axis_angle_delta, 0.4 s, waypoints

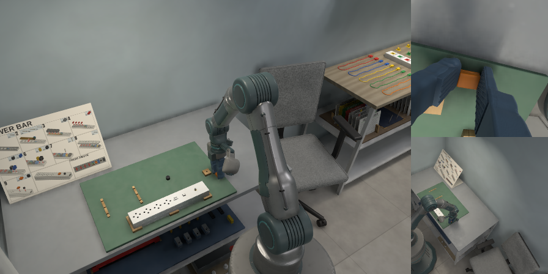R 467 -111 825, -17 2 -99, -98 9 17, 23. Base. Camera -285 532 1862, 62 -46 -64, -59 -81 1

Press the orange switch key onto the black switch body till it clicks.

position: 0.0 0.2 1.6; rotation: -0.16 -0.28 -0.95 0.6; gripper: 1.5
base: 0.0 0.0 0.0
